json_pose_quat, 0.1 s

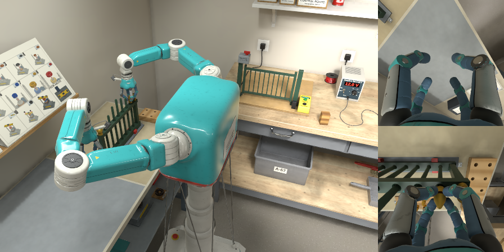R 492 -251 225, 1 0 -100, -71 -70 0, 16, tips 0 -16 123, 13 0 123, 0 13 122, -16 0 123. L 367 278 299, -1 0 -100, -100 -7 1, 50, tips 0 32 123, 32 0 123, 0 -32 123, -32 0 123. Base. Camera -338 1038 1132, 29 -75 -59, -94 -35 -1
{"right": {"position": [0.492, -0.251, 0.225], "rotation": [0.000, -0.923, 0.385, -0.005], "gripper": 0.016, "thumb": [0.000, -0.016, 0.123], "index": [0.013, 0.000, 0.123], "middle": [0.000, 0.013, 0.122], "ring": [-0.016, 0.000, 0.123]}, "left": {"position": [0.367, 0.278, 0.299], "rotation": [0.001, 0.730, -0.683, -0.004], "gripper": 0.050, "thumb": [0.000, 0.032, 0.123], "index": [0.032, 0.000, 0.123], "middle": [0.000, -0.032, 0.123], "ring": [-0.032, 0.000, 0.123]}, "base": [0.000, 0.000, 0.000]}

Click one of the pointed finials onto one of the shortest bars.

{"right": {"position": [0.489, -0.250, 0.251], "rotation": [0.001, -0.923, 0.385, -0.006], "gripper": 0.036, "thumb": [0.000, -0.028, 0.123], "index": [0.027, 0.000, 0.123], "middle": [0.000, 0.027, 0.122], "ring": [-0.027, 0.000, 0.122]}, "left": {"gripper": 0.051}}
